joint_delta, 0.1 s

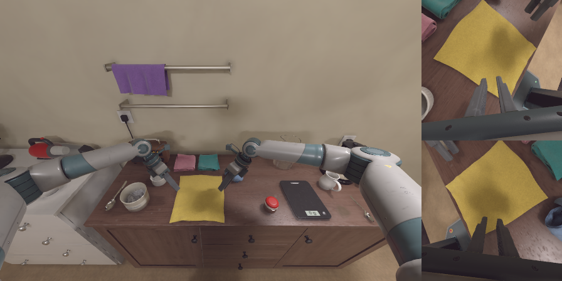R joints 79 35 -94 100 96 -60 13, 580 -59 213, -8 43 -90, 71 -60 -36, 22. L joints 72 48 -84 100 98 -68 1, 580 175 212, -9 -44 -90, -71 -60 36, 22. Torso joints 751. Base. Head 0 35. Camera 145 1 801, 82 0 -58, 0 -100 0

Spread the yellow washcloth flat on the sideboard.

R510459494430505466381500 L514458493442481470397500 B500500500 E499500
